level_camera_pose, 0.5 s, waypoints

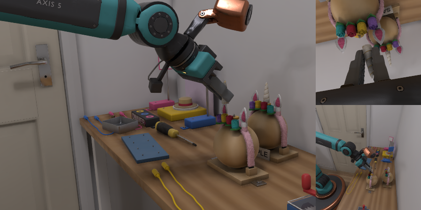R 131 175 817, 64 71 28, -40 0 92, 14. Base. Camera 352, -1 23 97, 100 6 0
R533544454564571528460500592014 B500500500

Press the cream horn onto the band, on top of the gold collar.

R537545452565571528460501592000
